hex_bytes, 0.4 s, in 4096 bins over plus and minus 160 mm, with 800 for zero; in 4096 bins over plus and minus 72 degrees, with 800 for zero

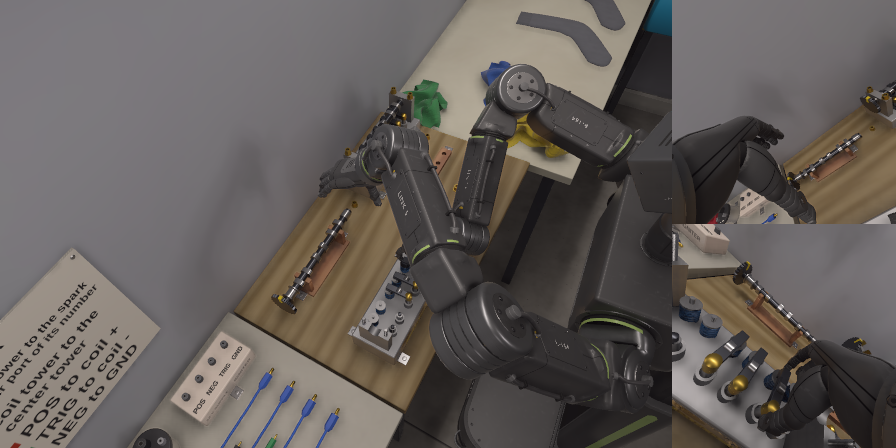R 81 1005 543, 0 100 0, -85 0 52, 42, tips 13 2 104, 12 75 105, 6 38 53, -9 35 47, -18 35 43. L -41 734 553, 0 100 0, 89 0 -46, 81, tips 13 10 103, 18 -89 104, 3 -90 105, -11 -90 102, -24 -88 86. Base. Camera 1108, -8 83 55, 99 10 0

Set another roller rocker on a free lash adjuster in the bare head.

7FB80A7698017FF80756F8017907FF7FF8707FF8007ED8418027F18287FA80081C800800800800800800000800800800800800800800800800800800800800800800800800800
